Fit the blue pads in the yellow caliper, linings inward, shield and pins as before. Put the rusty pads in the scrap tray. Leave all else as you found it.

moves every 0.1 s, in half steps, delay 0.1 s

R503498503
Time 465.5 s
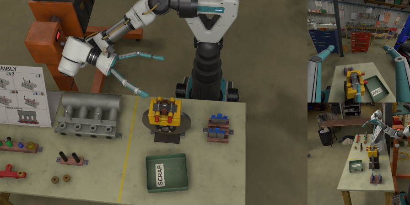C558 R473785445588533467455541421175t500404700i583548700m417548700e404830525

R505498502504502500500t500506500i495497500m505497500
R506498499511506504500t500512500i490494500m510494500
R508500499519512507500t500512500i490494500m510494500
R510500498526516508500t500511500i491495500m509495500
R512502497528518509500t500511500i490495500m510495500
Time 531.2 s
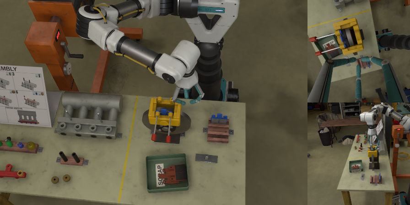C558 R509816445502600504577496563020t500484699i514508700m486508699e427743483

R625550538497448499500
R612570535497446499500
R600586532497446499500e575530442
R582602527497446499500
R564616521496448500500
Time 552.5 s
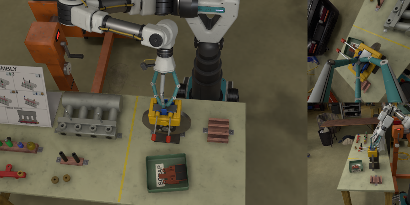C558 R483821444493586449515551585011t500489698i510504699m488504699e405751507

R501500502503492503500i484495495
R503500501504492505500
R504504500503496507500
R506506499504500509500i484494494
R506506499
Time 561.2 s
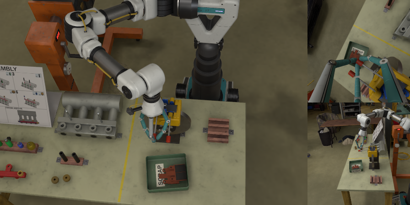C558 R474827412497596473514527595012t500487701i513500699m489500699e412757493

R514494570i482498493m517497493
R514494570
R513496569
R512496567
R513498564
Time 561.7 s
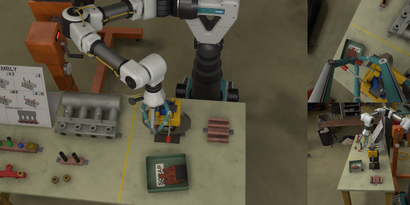C558 R475826421497596473514528595013t500485701i513499699m489498699e409756498

R512498560
R512498560
R511498559
R512498556
R511498550
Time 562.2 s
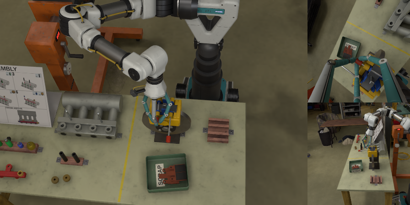C558 R476827430497596473514528595013t500485701i513499699m489498699e406756501

R510498542
hold
hold
hold
hold
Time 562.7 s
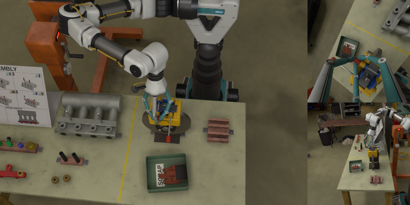C558 R477827433497596472514528595019t500480702i513494698m489494698e405757503

R508496527
R506496517
R504496505
R502496495
R499498487t500519494i488499496m512499496e505500491
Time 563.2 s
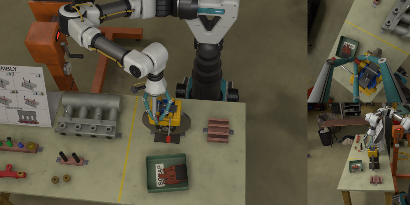C558 R477827432497596473514527595017t500481702i513496698m489496698e406757502

R500498491t500503499i495498498m504498498
Rt500494501i501496499m500495499
Rt500493501i501496499m499496499
Rt500494501i502497499m499497499
Rt500495501i502500500m499500500
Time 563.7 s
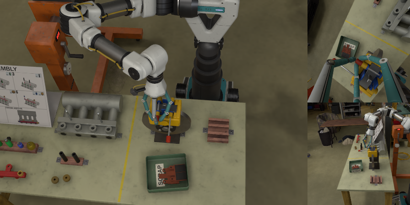C558 R476827431497597474513526596019t500481702i515497698m487497698e407756501

Rt500495499i504504500m495504500
Rt500499498i503509501m495509501
Rt500502498i501510501m497510501
Rt500503499i500507501m500507501
R503494501t500503500i499504501m501504501
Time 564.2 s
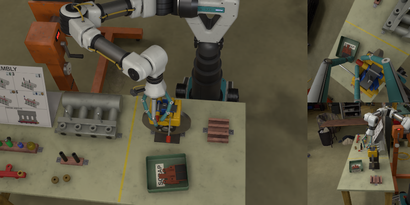C558 R476827430497597474514526596028t500477700i518505699m482505699e407756500

R503484501t500502499
R503470497i500503500m500501500
R509456485
R517446468i500501500m500501500
R531454442
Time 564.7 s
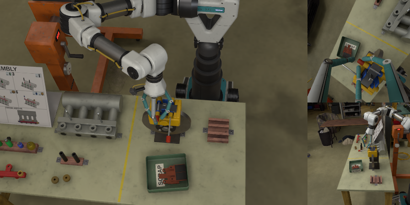C558 R476823429497597474514526596027t500480699i517510699m483509700e408755500

R543468419
R548494411
R544512417e550498440
R534520439
R523518459
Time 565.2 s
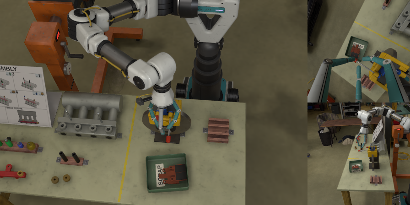C558 R484818414497597475514525596027t500480699i517510700m483510700e418752488

R513510479
hold
hold
hold
R504506500
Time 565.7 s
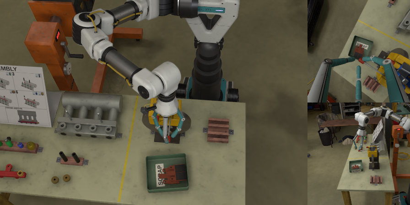C558 R486821408497597475514526596027t500480699i517510700m483510700e421752484

R504514498
R505526498
R504532498
R504530498
R502524499
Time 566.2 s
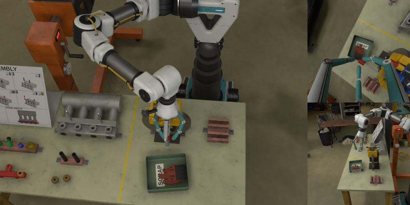C558 R487826408497597475514526596027t500480699i517510700m483510700e421754483

hold
R503506503
hold
Rt500502500i498498500m503498500
Rt500504500i496497500m505497500
